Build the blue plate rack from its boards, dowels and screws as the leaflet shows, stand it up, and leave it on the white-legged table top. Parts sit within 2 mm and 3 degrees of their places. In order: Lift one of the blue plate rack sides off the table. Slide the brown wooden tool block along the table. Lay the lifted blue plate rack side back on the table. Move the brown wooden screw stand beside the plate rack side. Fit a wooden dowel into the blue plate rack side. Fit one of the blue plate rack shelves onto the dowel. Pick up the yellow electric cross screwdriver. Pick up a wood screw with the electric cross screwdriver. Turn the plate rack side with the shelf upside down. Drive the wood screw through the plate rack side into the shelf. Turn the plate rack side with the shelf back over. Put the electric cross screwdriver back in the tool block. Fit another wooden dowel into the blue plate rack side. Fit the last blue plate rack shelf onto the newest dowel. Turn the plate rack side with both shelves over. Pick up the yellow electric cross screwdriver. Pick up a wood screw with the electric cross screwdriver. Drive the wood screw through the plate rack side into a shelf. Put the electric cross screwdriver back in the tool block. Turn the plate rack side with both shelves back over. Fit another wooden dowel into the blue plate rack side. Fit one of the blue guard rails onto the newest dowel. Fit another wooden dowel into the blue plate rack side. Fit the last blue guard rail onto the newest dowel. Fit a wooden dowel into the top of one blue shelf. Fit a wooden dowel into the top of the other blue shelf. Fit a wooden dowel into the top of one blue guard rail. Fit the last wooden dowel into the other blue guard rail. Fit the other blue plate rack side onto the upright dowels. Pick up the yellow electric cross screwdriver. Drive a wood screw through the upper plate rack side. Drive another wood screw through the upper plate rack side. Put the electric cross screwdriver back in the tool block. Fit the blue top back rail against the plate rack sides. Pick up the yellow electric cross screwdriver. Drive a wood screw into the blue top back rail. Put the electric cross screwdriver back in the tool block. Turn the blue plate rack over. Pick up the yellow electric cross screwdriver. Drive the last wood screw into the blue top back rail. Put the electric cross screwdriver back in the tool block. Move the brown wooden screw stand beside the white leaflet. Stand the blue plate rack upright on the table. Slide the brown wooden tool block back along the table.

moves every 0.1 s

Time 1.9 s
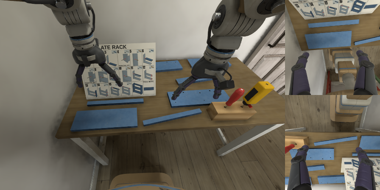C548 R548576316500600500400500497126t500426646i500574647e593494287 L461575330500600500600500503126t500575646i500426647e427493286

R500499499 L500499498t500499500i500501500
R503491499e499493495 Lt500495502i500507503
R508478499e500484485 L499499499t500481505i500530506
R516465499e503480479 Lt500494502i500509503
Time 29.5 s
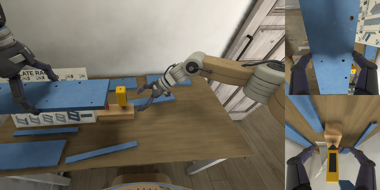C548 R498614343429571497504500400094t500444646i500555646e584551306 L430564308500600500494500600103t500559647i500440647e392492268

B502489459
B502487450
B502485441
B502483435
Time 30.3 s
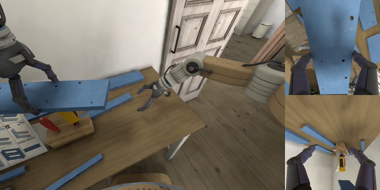C548 R498614342429570497504500400094t500444646i500555646e582551306 L430564308500600500495500600103t500559647i500440647e390492265

B502480423
B503480423
B503481429
B502482435
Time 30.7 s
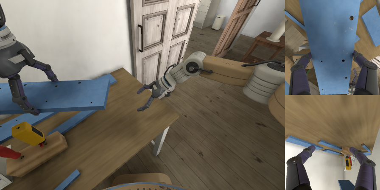C548 R497614342429570497504500400094t500444646i500555646e582551306 L430564308500600500495500600103t500559647i500440647e390492265

B502484441
B501487450
B501490458
B501492469
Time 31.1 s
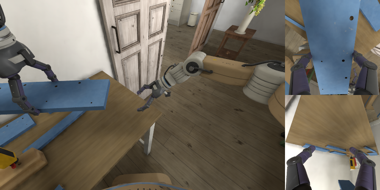C548 R497614342429570497504500400094t500444646i500555646e583551305 L430563308500600500495500600103t500559647i500440647e391492267

B501495481
B501498491
hold
hold
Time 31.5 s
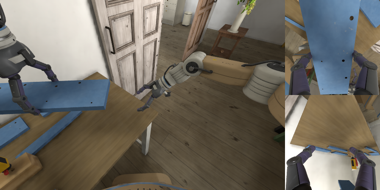C548 R497614342429570497504500400094t500444646i500555646e585551304 L430564308500600500494500600103t500559647i500440647e392492269

hold
hold
hold
L506512497500495500500e502502504
L511528494500490500500
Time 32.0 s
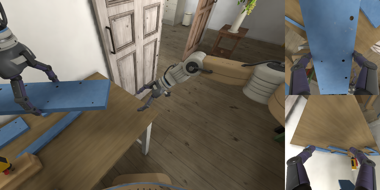C548 R497614343429570497504500400094t500444646i500555646e585551305 L430564308500600500494500600103t500559647i500440647e392492269

L516539492500487500500
L519547491500484500500
L520551490500483500500
L520551490500483500500
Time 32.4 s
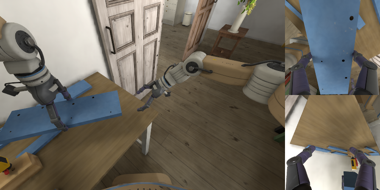C548 R497614343429571497504500400094t500444646i500555646e585551305 L438587304499600500469500595103t500559647i500440647e393501279

L519549491500483500500
L520551490500482500500e518531528
L519551490500482500500e520532526
L519551490501483500500e522535524
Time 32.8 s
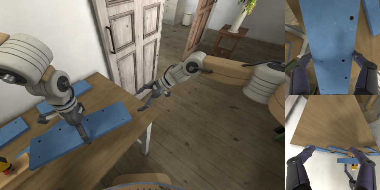C548 R497614342429571497504500400094t500444646i500555646e585551305 L445607301499600499449500586103t500559647i500440647e401514290

L519551491501483500500e523540522
L518548491501483500500e522540518
L516543492500485500500e519536513
L513534493500489500500e516530508
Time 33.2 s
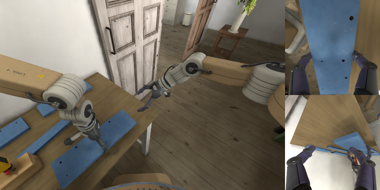C548 R497615342429570497504500400094t500444646i500555646e585551304 L453632298499600499427500568103t500559647i500440647e410532298

L507518495501494500500e507517504
Le501506501
hold
L500497499
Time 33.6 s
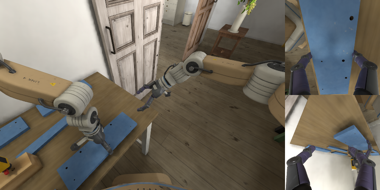C548 R497614342429570497504500400094t500444646i500555646e585551304 L455636297499600500423499564103t500559647i500440647e413536299

L500499499
L500508499500500499500
L499517498501500498500
L499516499
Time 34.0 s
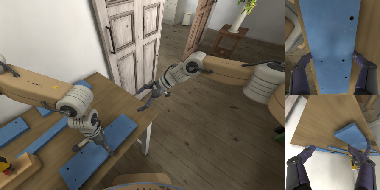C548 R497614342429570497504500400094t500444646i500555646e585551305 L455640297500600500423500564103t500559647i500440647e412539299

L500510499
L500504498
hold
hold
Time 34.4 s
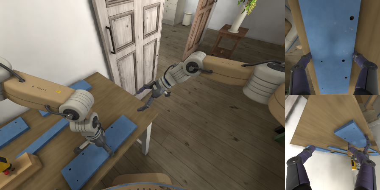C548 R497614343429570497504500400094t500444646i500555646e585551305 L455644297500600501423500564103t500559647i500440647e412542299

L500500499t500466499i500552494
Lt500488501i500518501
Lt500501500i500499500
Lt500503500i500497500
Lt500505500i500496501
Lt500507499i500495500
